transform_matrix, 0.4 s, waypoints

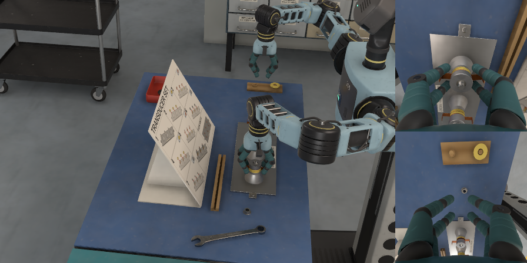R 343 -329 136, -1 0 -100, -99 11 1, 23, tips 19 -20 131, 19 20 131, -19 20 131, -19 -20 132. L 394 129 54, 0 0 -100, 100 -3 0, 37, tips 18 26 131, 19 -26 131, -19 -26 131, -19 26 131. Base. Camera 565 1517 1164, 1 -82 -58, -100 -2 2
right matrix: -0.107 -0.994 -0.006 0.343 -0.994 0.107 0.003 -0.329 -0.002 0.006 -1.000 0.136; gripper: 0.023; thumb: 0.019 -0.020 0.131; index: 0.019 0.020 0.131; middle: -0.019 0.020 0.131; ring: -0.019 -0.020 0.132
left matrix: 0.029 1.000 -0.002 0.394 1.000 -0.029 -0.001 0.129 -0.001 -0.002 -1.000 0.054; gripper: 0.037; thumb: 0.018 0.026 0.131; index: 0.019 -0.026 0.131; middle: -0.019 -0.026 0.131; ring: -0.019 0.026 0.131
base: 0.000 0.000 0.000

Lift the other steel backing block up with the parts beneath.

left matrix: 0.029 1.000 -0.002 0.394 1.000 -0.029 -0.002 0.127 -0.002 -0.002 -1.000 0.092
